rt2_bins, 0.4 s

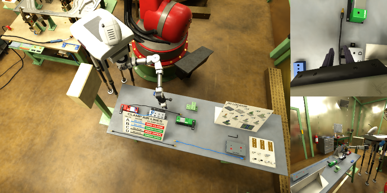R 853 39 108, 37 15 -92, 75 -63 20, 30. Base. Camera 1109 -469 1615, -30 26 -92, 69 73 -2

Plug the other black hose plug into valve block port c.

0 196 162 113 186 108 89 185 128 128 128
